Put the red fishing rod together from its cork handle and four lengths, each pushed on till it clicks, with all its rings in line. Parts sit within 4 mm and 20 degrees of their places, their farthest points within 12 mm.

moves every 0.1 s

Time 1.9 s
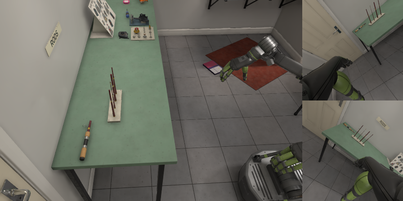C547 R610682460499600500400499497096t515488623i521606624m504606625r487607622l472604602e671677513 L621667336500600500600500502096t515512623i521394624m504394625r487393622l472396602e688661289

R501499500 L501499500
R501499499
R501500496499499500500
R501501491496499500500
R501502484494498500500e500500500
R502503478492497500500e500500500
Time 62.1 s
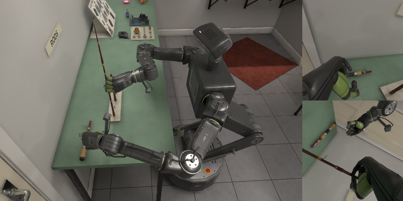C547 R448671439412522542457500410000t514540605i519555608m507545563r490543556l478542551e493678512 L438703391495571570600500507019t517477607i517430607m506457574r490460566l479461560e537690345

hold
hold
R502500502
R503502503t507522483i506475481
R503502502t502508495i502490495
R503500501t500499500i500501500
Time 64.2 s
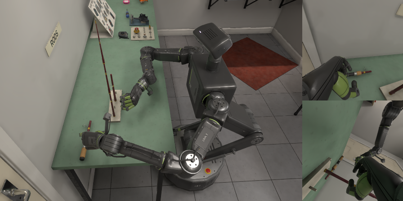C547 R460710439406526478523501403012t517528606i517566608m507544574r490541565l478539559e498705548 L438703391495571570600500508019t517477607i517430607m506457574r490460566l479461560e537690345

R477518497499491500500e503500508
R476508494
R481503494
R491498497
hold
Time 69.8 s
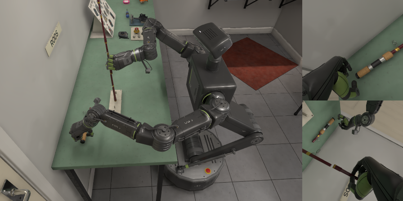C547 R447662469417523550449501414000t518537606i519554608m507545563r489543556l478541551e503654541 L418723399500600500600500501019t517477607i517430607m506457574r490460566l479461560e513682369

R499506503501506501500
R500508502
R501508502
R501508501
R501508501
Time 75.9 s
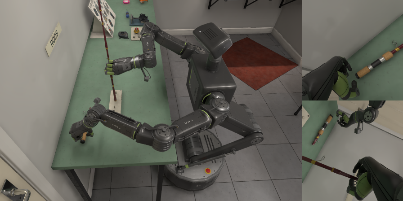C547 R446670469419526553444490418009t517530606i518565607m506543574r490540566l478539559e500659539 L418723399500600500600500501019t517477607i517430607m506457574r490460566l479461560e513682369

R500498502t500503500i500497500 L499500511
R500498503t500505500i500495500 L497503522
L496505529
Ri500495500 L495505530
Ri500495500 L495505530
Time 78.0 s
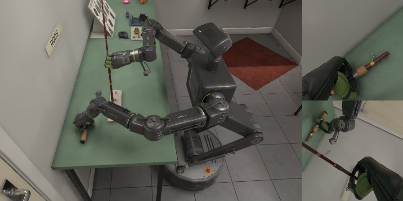C547 R446661469419526553444490418000t519537605i519554608m507544564r490542557l478541552e502654539 L414735423500600500600500501019t517477607i517430607m506457574r490460566l479461560e505687385

hold
Rm500501499r500501499
hold
L501499500
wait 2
R500500508496502499500 L502500500
R498501516492506498500 L503500500t501495500i501505500
R495503523489509497500 L502500500
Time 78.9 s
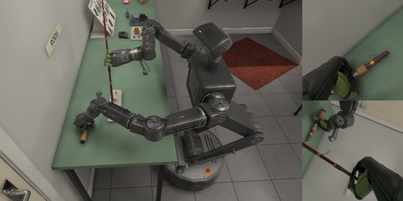C547 R445662474422531555439485422000t519537605i519554608m507545563r490543556l478542551e502656541 L414736422500600500600500502016t517475607i517432608m506457574r490460566l479461560e505687384

R493504526487510496500 Li501505500
R491506527486510495500 Lt500498500i500505500
R489508527486511494500e501508513 Li500505500
R487510525486510494500 Lt500498500i500505500
R486511525487510494500 Lt500497500i500505500
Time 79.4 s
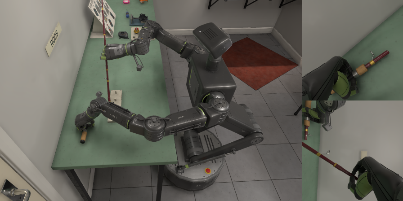C547 R440668488437553557424474441000t519537605i519554608m507545563r490543556l478542551e502660548 L414736422500600500600500502008t517471607i518439608m506457574r490460566l479461560e505687384

R485513524487510493500 Lt500496500i500505500
R483514523486509493500 L501498500t500496498i501505498m500500499
R483516522486509492500 L501494500500499500500t502485492i503514491m500500497r500500497l500499498
R483518521487509492500 L501490500t503476485i505522483l501500497
R483519519487508492500 L502487500t504474483i506523481m500500497r500500497l501500497
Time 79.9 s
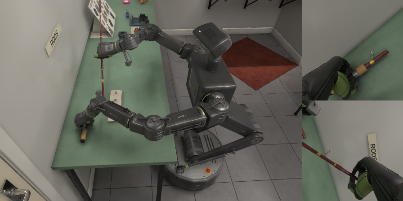C547 R431678500457575550411474462000t519537605i519554608m507545563r490543556l478542551e502668553 L414734422500600500600500502005t518468606i519440608m506457572r490460563l479461557e505686384

R484521519487507491500 L503487499500500501500t503473483i506526480m500500497r500500497l501499498
R484523518487507491500 L505488496500500503500m500500497r500500497l501499498
R485525516487507490500e499512504 L508491494499499504500m500500497r500500497l500500498
R487527514487506490500e499512504 L510494492499499505500m500500497r500500497l500500498
R488529513487505490500e499514504 L512496492500499506500
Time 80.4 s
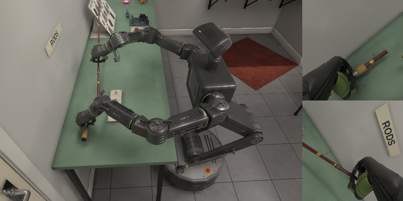C547 R423693508477592533404484479000t519537605i519554608m507545563r490543556l478542551e501675556 L417729420493600499600507503004t518467606i518440608m506457567r490460559l479460554e508684378

R490531512486505489500 L512498491500499506500m500500497r500499497l500499498
R492532511486505489500t502524482 L512499491500499506500
R495533510487504489500 L512498491500499506500
R497534509487503489500 L512498492500499506500i507527479m500499498r500499499l500499498e511497484
R498534507487503488500 L510498494500500505500e508499488
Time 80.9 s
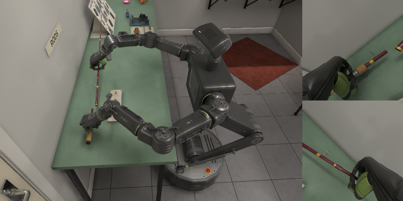C547 R420712513500600509401501489000t519537606i519554608m507545563r490543556l478542551e501685558 L423729415482598499598518505004t518467606i518440608m506456564r490459557l478459552e514684367

R499535505487503488500 L507498495500500504500e506501491
R500533503487502489500 L504498497m500499499r499499499
R500533502488501489500
R500525501491500491500 L501499500
R501516500494500494500
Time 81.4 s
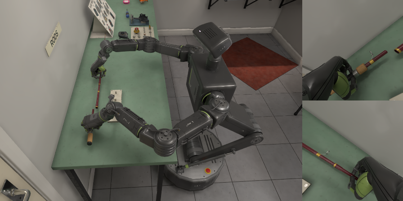C547 R420728513520597488402518489000t519537606i519554608m507545563r490543556l478542551e500693557 L424729414480598499598520505004t518467606i518440608m506455562r490458556l478458551e516684365

R501506500
R501501500499500500500
hold
R502498500500500500500
hold
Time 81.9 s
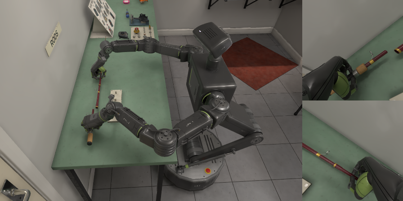C547 R420729513521597487403519489000t519537606i519554608m507545563r490543556l478542551e500694557 L424729414480598499598520505004t518467606i518440608m506455562r490458556l478458551e516684365

R501498500
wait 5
R501499499
Lt502475484i507527478r500499500
hold
hold
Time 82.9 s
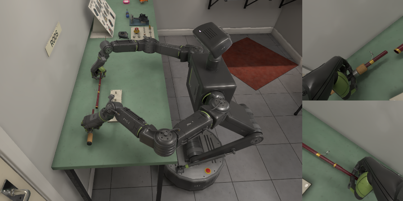C547 R420729513521597487403519489000t519537606i519554608m507545563r490543556l478542551e500694557 L424729414480598499598520505004t518467606i518440608m506455562r490457556l478458551e516684365

R500498496498501499500 L501499499501502502500
R498498493496502499500 L502499499502504504500
R499498494 L502500499503504504500
L502500499503503503500
hold
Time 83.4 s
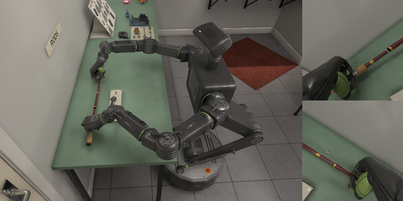C547 R419729511522596483403520490000t519537606i519554608m507545563r490543556l478542551e500695556 L424729414475597504597525501004t518467606i518440608m506455562r490457556l478458551e518686362

hold
hold
R501499500
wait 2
L500497504
L500497508
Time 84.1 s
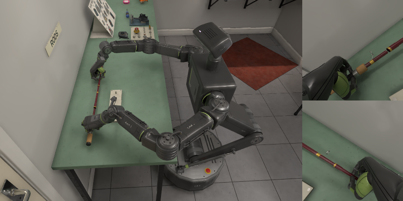C547 R419729511522596483403520490000t519537606i519554608m507545563r490543556l478542551e500695556 L424729415475597504597525501004t518467606i518440608m506455562r490457556l478458551e518686362

L500497509
L500498508
L501498505
hold
Rt501524482i506476479
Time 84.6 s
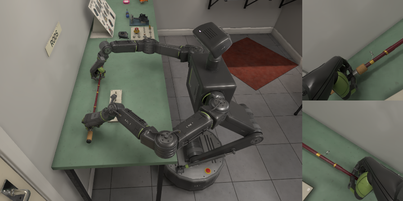C547 R419729511522596483403520490000t518537606i519554608m507545563r490543556l478542551e500695556 L423729418475597504597525501004t518467606i518440608m506455562r490457556l478458551e517686364

Lt502475485i507527477
hold
hold
R501498493t503527478i507473474 L501499499t503472481i508530473
R502498487t503528477 L501499498t503471480i508530472
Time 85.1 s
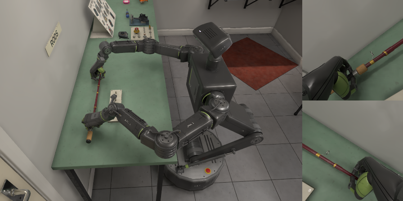C547 R419729509521596483403520490000t518538605i519555608m507545563r490543556l478542551e499695555 L423728418475597504597525501004t518466606i518440608m506455562r490457556l478458551e517686363

R502499486i507473473 L501499502i508530471
R502499488 L500499507
R501499489 L500499510
R502498487 L501498515
R503497484 L501498517
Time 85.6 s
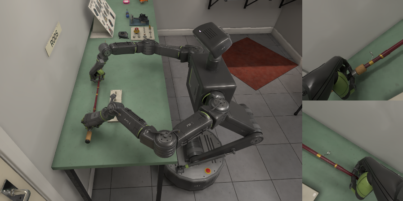C547 R419730506522596483402520492000t514539605i519556608m507545563r490543556l478542551e498695553 L423729418475597503597525503004t515465605i518438608m506455562r490457556l478458551e516686365

R503497482t507527477i507472475 L502497519t507472478i508531475
R503497481 L502497520
R503497481 L502497521
hold
R504497482 L503497520
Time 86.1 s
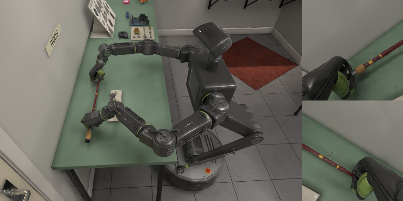C547 R419730505521596483402520493000t512540604i519557608m507545563r490543556l478542551e498695552 L423729419475597503597525504003t515464605i518437608m506455562r490457556l478458551e515686366

hold
hold
R503497484 L503498513
R503497486 L504498507
R503497491 L504498503
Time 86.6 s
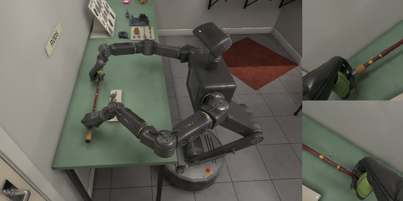C547 R419729504521596483402520492000t513540604i519557608m507545563r490543556l478542551e498695552 L423729418475597504597525503003t516464605i518437608m506455562r490457556l478458551e516686365

R503497497 L503498501e500496500
R502498501 L502498499
R501498503 L501497498
R501498503 L501499498
L501499497
R501499502
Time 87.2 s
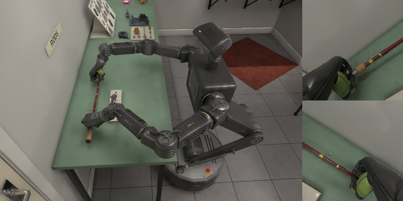C547 R419729504521596483403520490000t515539605i519556607m507545563r490543556l478542551e498695552 L423729418475597505597525501003t518464605i518438608m506455562r490457556l478458551e517685363

hold
L501499498
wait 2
R501504502e500499501 L501504498
R501509502 L501509498500500500500
R501511502 L501513498
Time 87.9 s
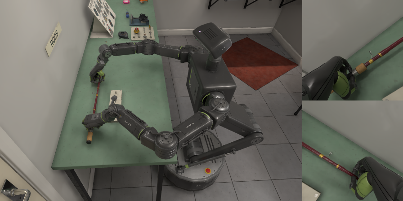C547 R419732504521596483403520490000t515539605i519556607m507545563r490543556l478542551e498695553 L424731418475597505597525500003t518464605i518438608m506455562r490457556l478458551e517687363

R501512502 L501512498
R501511502 L501511498
R501509502 L501509498
R501506502 L500506498
R501504502 L500504498
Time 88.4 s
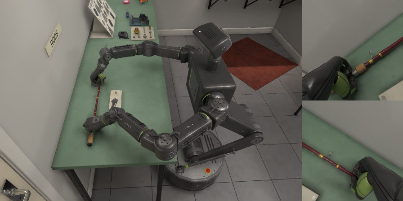C547 R419737504521596483403520490000t515539605i519556607m507545563r490543556l478542551e499698553 L423736418475597505597525500003t518464605i518438608m506455562r490457556l478458551e517690363

R502503502 L501502498
L501502498
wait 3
Rt503515490i503483489 Lt501485491i504519490
Rt500501500i500499500 Lt500500501i500501500
Rt500498500i500502500 Lt500502500i500498500
Rt500496500i499504500 Lt500504500i499496500
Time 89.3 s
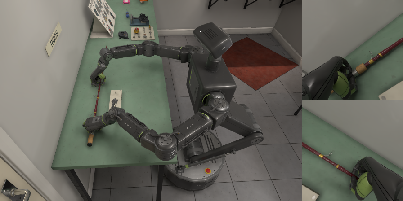C547 R419737504521596483402519490000t515537605i519557608m507545563r490543556l478542551e499698553 L423736418474597505597526501006t518466606i518436608m506455562r490457556l478458551e516690364

Rt501492500i499508499m500499503r500499502l500499501 Lt499510500i499492499m500501503r500501502l500501501
Rt502491501i498509500m500499506r500497503l501497503 Lt499511501i499492499m500501506r500500504l501503503
Ri498509501r500498506l500499504 Lt499512502i500496500r500501504l501502505
Rt502498501i499507501m500500506r500499504l501499503 Lt499509502i500501501m500500506r500502506
R500497501t501501501i499505502m500500505r500500503l500501504 L501498500t499507501m500500506r500502505l500500502
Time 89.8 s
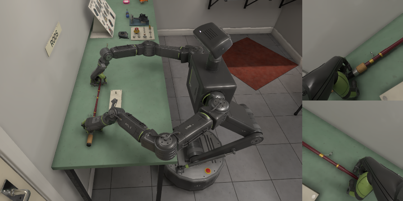C547 R420737505521596483402519490012t517528606i518565606m507544569r490540561l478540555e499698554 L423736417475597505597525501019t517477606i517429608m506456569r490458561l479461555e516690364

R500487501i499504502m500499505r500500502l501499504 L501489500t500505501m500501505r500501504l500499503
R503476500t499488502i498515500r500500502l500499504 L504477500t498512500i499492500
R509468500t498487501i499510499r500500502 L509468500t499506500i499492499r500500502l500500502e504482496
R516466501t498489501r500500502l500500501 L515465501t499502500l500500501
R521466502t499496499i500499500r500500502 L520465501t500498499
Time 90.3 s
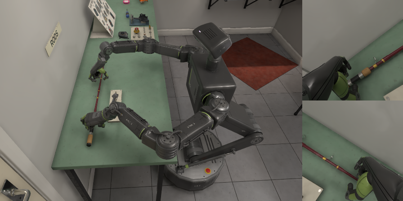C547 R423725505521596483402520490029t516517608i516579607m507543574r490540564l478539559e499693555 L427724417474597504597525501031t515486607i516423607m506457574r490460566l478460558e518683361

R521471502t500499499i500499500 L520470501l501500501
R516477501 L516477501
R510486500r500500501 L510486501
R504494500 L504494500l500501501
hold
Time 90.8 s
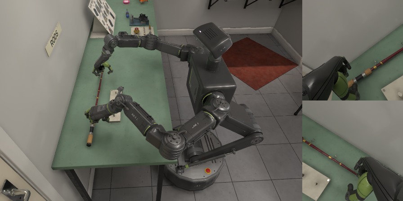C547 R430715505521596483402520490029t516516607i516578607m507543574r490540566l478539559e501690559 L434715418475597504597525501030t516484607i516422607m506457574r490460566l479461559e522679359

hold
hold
hold
hold
hold
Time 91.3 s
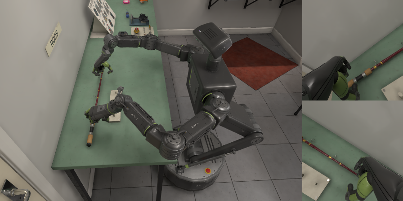C547 R429715506521596483403520490029t516516607i516578607m507543574r490540566l478539559e501690559 L433715418475597504597525501030t516484607i516422607m506457574r490460566l478461560e522679359

hold
hold
hold
hold
hold
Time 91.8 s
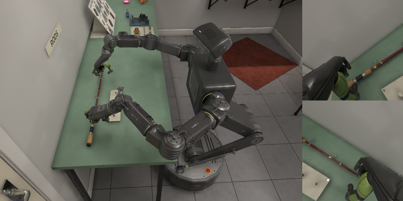C547 R429715506522596483403520490029t516516607i516578607m507543574r490540566l478539559e501690559 L433715418475597504597525501030t516484607i516422607m506457574r490460566l478461560e522679359

done
